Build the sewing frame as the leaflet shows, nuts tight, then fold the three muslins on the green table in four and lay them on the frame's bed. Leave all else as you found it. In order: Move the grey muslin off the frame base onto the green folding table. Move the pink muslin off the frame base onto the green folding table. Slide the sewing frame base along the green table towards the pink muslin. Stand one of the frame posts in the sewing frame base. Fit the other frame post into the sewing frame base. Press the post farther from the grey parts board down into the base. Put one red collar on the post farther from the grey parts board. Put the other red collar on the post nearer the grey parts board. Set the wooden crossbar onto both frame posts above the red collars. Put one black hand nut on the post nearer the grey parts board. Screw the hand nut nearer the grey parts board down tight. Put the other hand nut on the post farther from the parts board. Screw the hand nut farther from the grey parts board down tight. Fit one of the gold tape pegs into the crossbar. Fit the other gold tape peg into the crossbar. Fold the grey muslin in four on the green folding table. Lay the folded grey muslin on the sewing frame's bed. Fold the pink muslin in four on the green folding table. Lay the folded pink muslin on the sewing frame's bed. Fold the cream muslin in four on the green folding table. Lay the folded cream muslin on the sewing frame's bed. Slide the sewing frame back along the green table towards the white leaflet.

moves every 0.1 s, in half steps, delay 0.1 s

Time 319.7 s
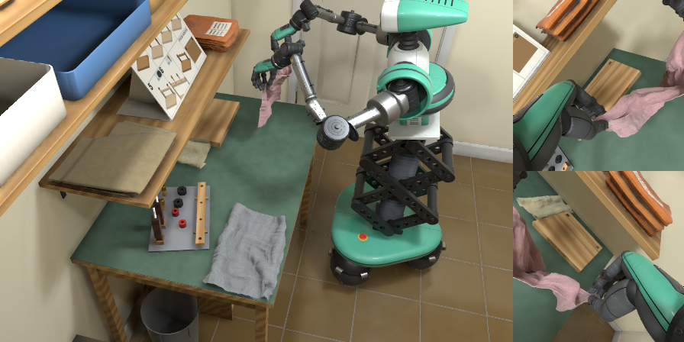C543 R526754706496600500400496500000t515528622i521542622m505542623r488547622l472549609e606744761 L511754650497600502582504442000t516463625i523449626m505451627r488453622l472442608e564746565

hold
hold
hold
hold
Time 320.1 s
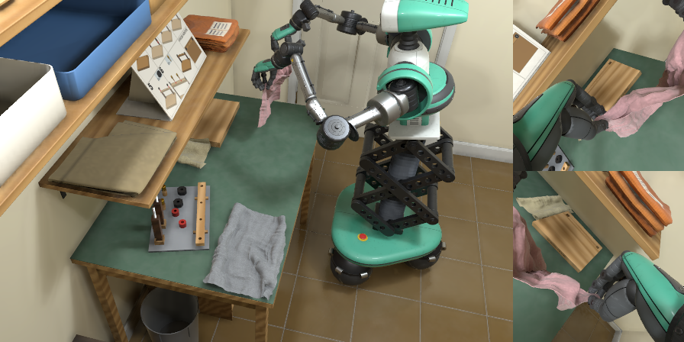C543 R526754706496600500400496500000t515528622i521542622m505542623r488547622l472549609e606744761 L511754650497600502582504442000t516463625i523449626m505451627r488453622l472442608e564746565

hold
E500504
E505523
E513554
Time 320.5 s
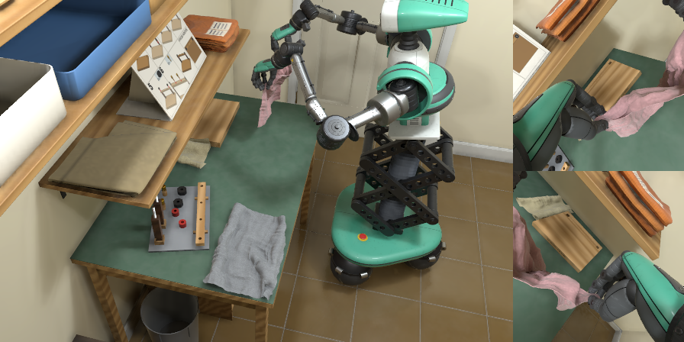C543 R526754706496600500400496500000t515528622i521542622m505542623r488547622l472549609e606744761 L511754650497600502582504442000t516463625i523449626m505451627r488453622l472442608e564746565

E522589
E529617
E532630
E531624
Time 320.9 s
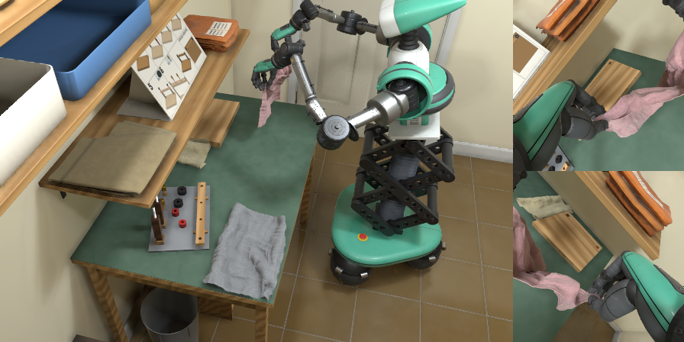C543 R526754706496600500400496500000t515528622i521542622m505542623r488547622l472549609e606744761 L511754650497600502582504442000t516463625i523449626m505451627r488453622l472442608e564746565

E525601
E517565
hold
hold
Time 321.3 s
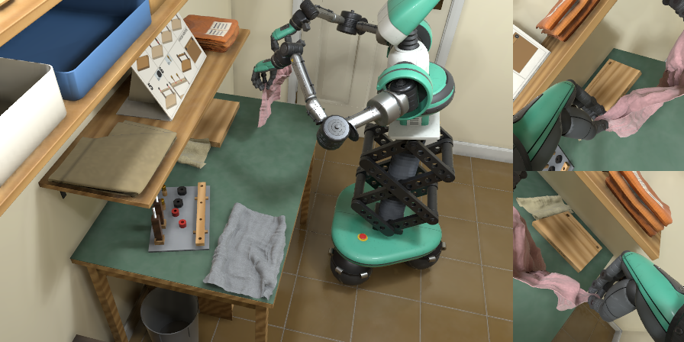C543 R526754706496600500400496500000t515528622i521542622m505542623r488547622l472549609e606744761 L511754650497600502582504442000t516463625i523449626m505451627r488453622l472442608e564746566

hold
hold
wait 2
R502498489500498500500 L501500492
R502500475500496500500 L503500479500502500500
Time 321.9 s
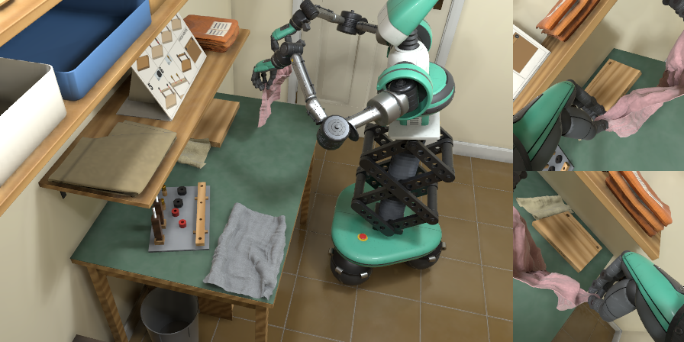C543 R526754706496600500400496500000t515528622i521542622m505542623r488547622l472549609e606744761 L511754650497600502582504442000t516463625i523449626m505451627r488453622l472442608e564746566

R503500459500492500500 L504502465500504498500
R504502449500490500500 L505502457500506498500
R503502445500490500500 L506502452500508500500
R503502445500490500500 L506502452500508500500
